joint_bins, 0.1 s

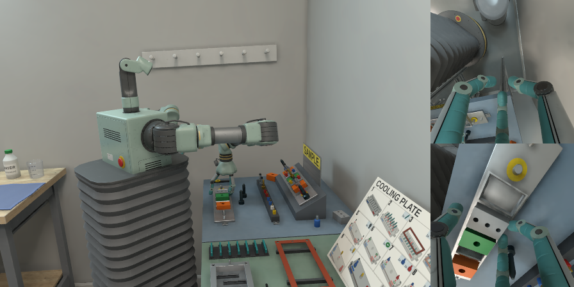R joints 89 32 -108 120 -127 88 -76, 402 -117 889, 0 0 -100, 77 -64 0, 60, tips 0 -78 146, 15 10 147, -15 10 147. L joints 83 59 -81 130 -130 115 100, 379 262 984, 0 0 -100, 39 92 0, 23, tips 0 20 147, 17 -10 147, -17 -10 146. Torso joints 400. Base. Camera -593 -1238 1502, 62 74 -25, 76 -65 -6

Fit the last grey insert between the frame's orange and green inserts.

128 128 128 128 128 128 128 113 128 128 128 128 129 129 127 129 128 128 128 128 128 128 128 128 43 128 128 128 128 128 128 128 128 128 128 128 128 128
